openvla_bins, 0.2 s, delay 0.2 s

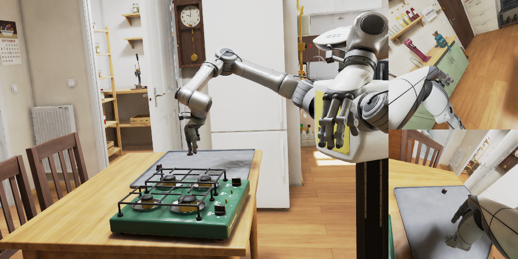R -8 83 1695, 8 98 19, -32 -15 94, 19, tips 15 26 134, 16 76 135, 7 47 80, -11 43 71. L 306 12 843, 8 98 19, 69 -19 70, 104, tips 9 10 133, 25 -112 135, 6 -113 135, -11 -113 131. Base. Camera 539, -8 -98 -18

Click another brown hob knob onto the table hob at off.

107 129 160 126 106 124 48 128 128 128 128 128 128 128 128 128 128 128 128 128 128 128 128 128 128 255 128 128 128 128 128 128 128 128 128 128 128 128 128 128 128
